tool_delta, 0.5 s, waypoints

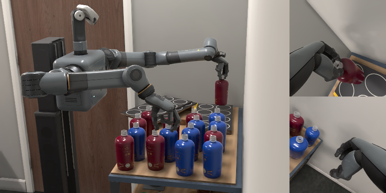R 57 527 1339, 0 100 -1, 98 0 -21, 40, tips 17 18 124, 26 75 125, 6 75 124, -13 40 67. L 432 573 2219, -1 100 -1, -68 -2 -73, 16, tips 17 -32 123, 25 -65 124, 6 -64 124, -13 -42 57. Base. Camera 803, -1 29 96, 100 3 0

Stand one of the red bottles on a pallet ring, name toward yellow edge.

R499499500t500500500i500500500m500500500r500500501 L498470525502500475485t503478492i499513496m500511496r500501501 B500500500
